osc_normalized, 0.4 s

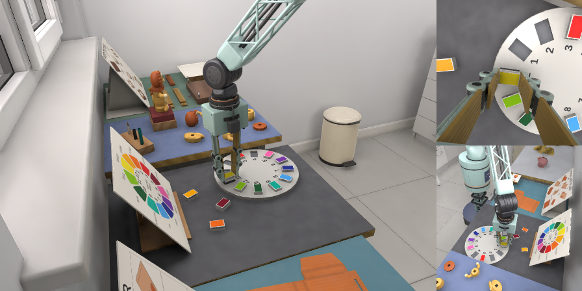R 588 -722 56, 0 0 -100, -98 -17 0, 40. Base. Camera 854 113 664, -24 -83 -50, -95 30 -6

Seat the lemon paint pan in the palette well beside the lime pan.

[0.000, 0.000, -0.081, 0.000, 0.000, 0.000, 0.64, 0.000, 0.000, 0.000]
